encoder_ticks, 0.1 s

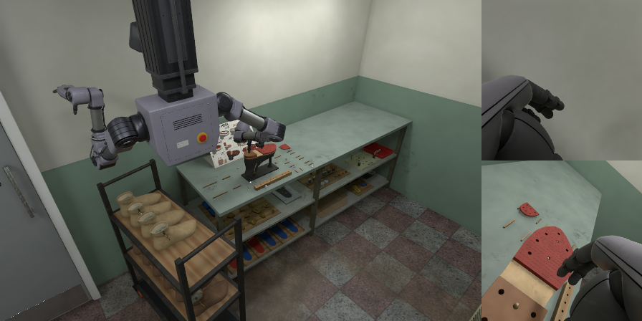R joints -32 53 108 9 -83 113, 273 -598 242, -1 -2 -100, 1 -100 2, 81, tips 15 -1 125, 25 95 126, 5 95 126, -11 40 66, -27 37 59. L joints 44 12 138 1 -105 0, 514 339 734, 63 20 -75, -77 -1 -64, 96, tips 15 12 123, 26 -105 124, 5 -106 125, -16 -106 122, -40 -102 103. Torso joints 718. Base. Camera -1082 417 1232, 70 -47 -54, -57 -82 -3
1682,2648,3273,2150,1108,3339,81,15,-1,125,25,95,126,5,95,126,-11,40,66,-27,37,59,2548,2189,3618,2056,852,2053,96,15,12,123,26,-105,124,5,-106,125,-16,-106,122,-40,-102,103,718,0,0,2048

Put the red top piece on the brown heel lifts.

1522,2752,3256,2179,1256,3468,89,15,-6,125,25,99,126,5,98,125,-11,40,65,-27,37,59,2548,2192,3618,2057,852,2053,96,15,12,123,26,-105,124,5,-106,125,-16,-106,122,-40,-102,103,718,0,0,2048
